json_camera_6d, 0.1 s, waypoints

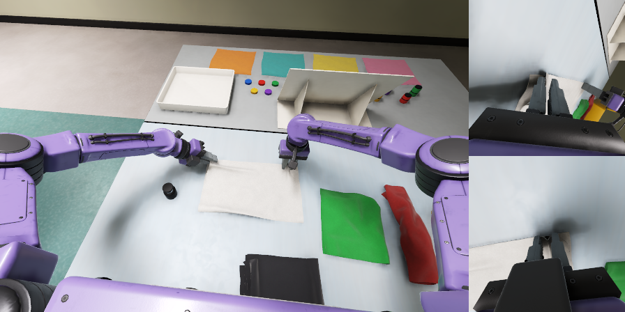R 204 35 794, 0 58 82, 100 8 -6, 19. L -84 15 795, 68 27 68, 69 -55 -47, 10. Base. Head 6 54. Camera 683, 0 -58 -81
{"right": {"position": [0.204, 0.035, 0.794], "rotation": [0.095, -0.812, 0.575, 0.995, 0.076, -0.057], "gripper": 0.019}, "left": {"position": [-0.084, 0.015, 0.795], "rotation": [-0.247, -0.792, 0.558, 0.689, -0.549, -0.474], "gripper": 0.010}, "base": [0.000, 0.000, 0.000], "head": [0.100, 0.950]}

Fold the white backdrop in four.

{"right": {"position": [0.210, 0.036, 0.795], "rotation": [0.096, -0.814, 0.573, 0.995, 0.070, -0.068], "gripper": 0.025}, "left": {"position": [-0.084, 0.013, 0.793], "rotation": [-0.248, -0.784, 0.569, 0.686, -0.557, -0.469], "gripper": 0.017}, "base": [0.000, 0.000, 0.001], "head": [0.100, 0.961]}
